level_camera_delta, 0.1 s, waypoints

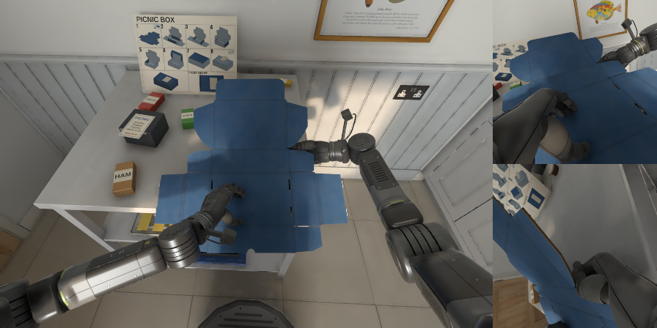R 114 538 485, -97 -2 -23, -18 67 72, 0, tips 35 81 96, 20 57 126, 4 55 125, -12 55 122, -28 57 109. L -18 589 319, 51 82 27, -4 34 -94, 58, tips 16 -11 124, 21 -83 125, 4 -84 125, -11 -86 120, -27 -87 109. Base. Head 3 51. Camera 1475, 0 78 63, 100 0 0

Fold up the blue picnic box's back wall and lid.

R499497499503498498500t496501504i501497499m500500500r500500500l500500500 L500512501474501501502t499501500i500500500m500501500r497501502l500500500 B500500500 E497499
